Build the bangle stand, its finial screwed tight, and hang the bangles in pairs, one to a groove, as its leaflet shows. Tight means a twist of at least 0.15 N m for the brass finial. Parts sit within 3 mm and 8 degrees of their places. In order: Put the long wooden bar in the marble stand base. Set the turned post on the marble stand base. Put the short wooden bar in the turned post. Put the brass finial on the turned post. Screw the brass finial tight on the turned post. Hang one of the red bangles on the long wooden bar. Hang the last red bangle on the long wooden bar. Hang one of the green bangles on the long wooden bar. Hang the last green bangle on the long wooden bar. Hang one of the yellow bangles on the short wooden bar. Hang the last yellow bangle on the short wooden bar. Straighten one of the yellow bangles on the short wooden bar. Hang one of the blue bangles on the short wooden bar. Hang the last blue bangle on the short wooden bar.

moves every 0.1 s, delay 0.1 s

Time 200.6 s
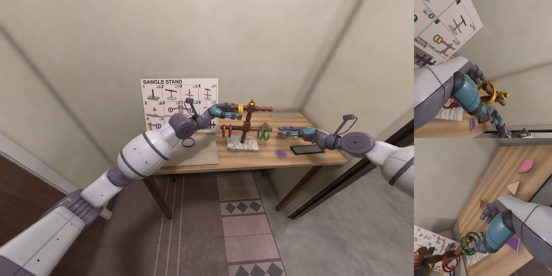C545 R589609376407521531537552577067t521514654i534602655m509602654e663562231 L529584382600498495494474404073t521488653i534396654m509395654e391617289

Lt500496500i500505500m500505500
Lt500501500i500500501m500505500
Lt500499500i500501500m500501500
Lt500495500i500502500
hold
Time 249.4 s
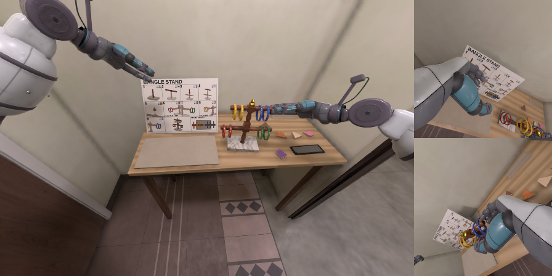C545 R567574372404518520526552581068t521514653i534602655m509602655e663555235 L441545388581558508541453422068t522486653i533397654m509398655e347563286

hold
hold
R499500499
hold
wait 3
R500501499
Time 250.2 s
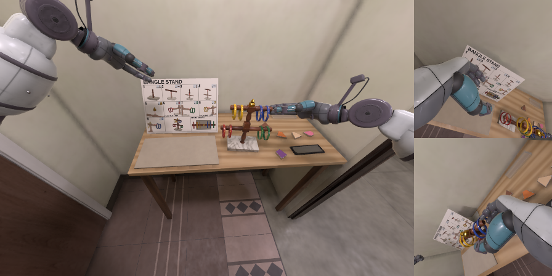C545 R567574371404517520526552581068t521514653i534603655m509602655e663555235 L441545388581558508541453422068t522486653i533397654m509398655e347563286

hold
hold
hold
R505500501
R510500502
R517500500
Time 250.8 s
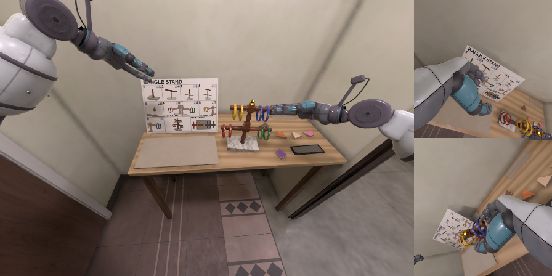C545 R568574371404518520526552581068t521514653i534602655m509602655e663554235 L441545388581558508541453422068t522486653i533397654m509398655e347563286

R523499495500501500500
R527495488499504497500
R528490481498507493500
R527485476497509491500
R526484473497511490500
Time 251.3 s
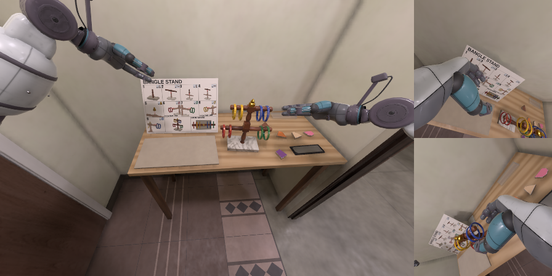C545 R580572367406522525533552579068t521514653i534602655m509602655e666548225 L441545388581558508541453422068t522486653i533397654m509398655e347563285

R522486476497510490500
R516489482497507492500
R509494491498504496500
hold
hold
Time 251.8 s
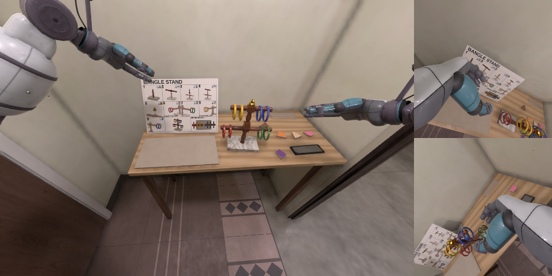C545 R591566357415537538553549569068t521514653i534602655m509602655e667537211 L441545388581558508541453422068t522486653i533397654m509398655e347563286

hold
hold
hold
hold
hold
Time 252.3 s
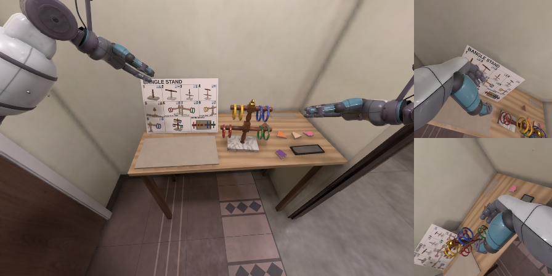C545 R591567357415537538552549569068t521514653i534602655m509602655e667537211 L441545388581558508541453422068t522486653i533397654m509398655e347563286

hold
hold
hold
hold
hold
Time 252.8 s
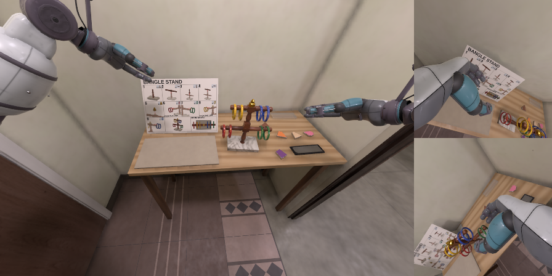C545 R591567357415537538552550569068t521514653i534602655m509602655e667537211 L441545388581558508541453422068t522486653i533397654m509398655e347563286

hold
hold
hold
hold
hold
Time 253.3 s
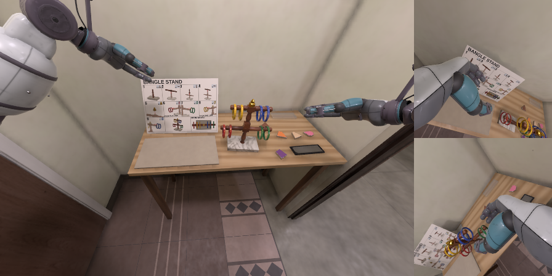C545 R591567357415537538552550569068t521514653i534602655m509602655e667537211 L441545388581558508541453422068t522486653i533397654m509398655e347563286

done
